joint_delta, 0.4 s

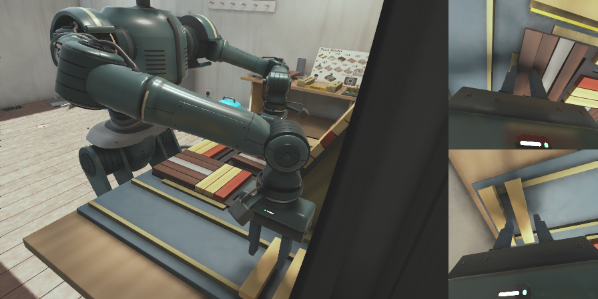R joints 92 33 -108 59 -79 76 -64, 594 -276 66, 0 1 -100, -100 1 0, 42. L joints 68 38 -77 110 -106 96 -110, 412 132 61, 0 1 -100, 0 -100 -1, 27. Torso joints 384. Base. Camera 706 -634 436, -46 77 -43, 84 54 6

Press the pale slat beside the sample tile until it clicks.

R484495499492496485498500 L491500494495489489496515 B500500500
